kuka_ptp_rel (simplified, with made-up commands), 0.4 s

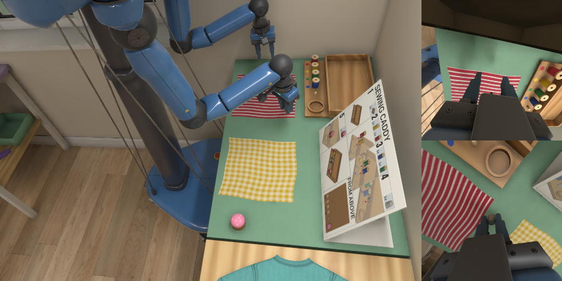R joints -30 6 101 2 -99 -15, 440 -1 79, 10 10 -99, 72 -70 0, 19. L joints 17 -14 125 2 -105 74, 348 289 91, 10 0 -99, 99 1 10, 45. Torso joints 693. Base. Camera 432 -854 1026, -21 58 -79, 98 15 -15

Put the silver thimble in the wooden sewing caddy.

R: PTP_REL {A1 -3.33, A2 13.08, A3 -15.93, A4 -0.48, A5 3.02, A6 3.13}
R: GRIP(12.9)
L: PTP_REL {A1 -0.05, A2 -0.16, A3 0.21, A4 -0.02, A5 0.01, A6 0.05}
